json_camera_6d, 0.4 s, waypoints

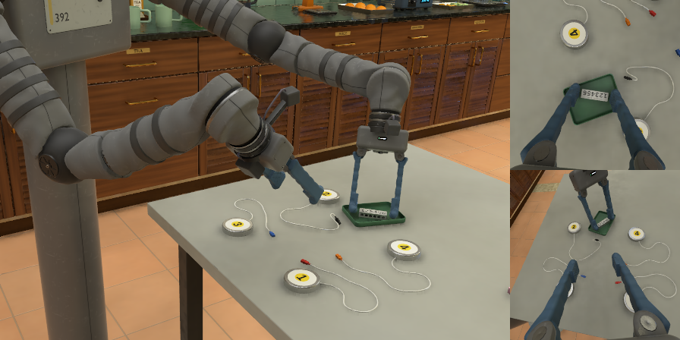R 71 27 1002, 46 46 76, 74 28 -62, 70. L 240 77 1156, -13 99 -1, -97 -12 20, 63. Camera 534, 3 -92 -39
{"right": {"position": [0.071, 0.027, 1.002], "rotation": [0.498, -0.841, 0.210, 0.735, 0.282, -0.616], "gripper": 0.070}, "left": {"position": [0.240, 0.077, 1.156], "rotation": [-0.197, -0.037, -0.980, -0.972, -0.121, 0.200], "gripper": 0.063}}

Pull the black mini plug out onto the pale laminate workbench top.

{"right": {"position": [0.071, 0.027, 1.003], "rotation": [0.499, -0.841, 0.211, 0.735, 0.282, -0.616], "gripper": 0.070}, "left": {"position": [0.241, 0.055, 1.154], "rotation": [-0.198, -0.037, -0.979, -0.972, -0.119, 0.201], "gripper": 0.066}}
